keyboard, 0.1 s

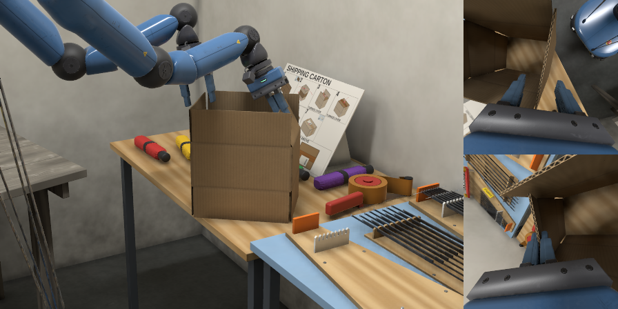R 138 553 1823, 46 86 -23, -85 50 17, 7. L -86 528 1897, 19 97 -18, -96 22 19, 60. Base. Camera 821, 0 34 94, 100 0 0

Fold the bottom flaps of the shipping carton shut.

R> x7 L> a1 r11 w5 i1 e2 l3 x20
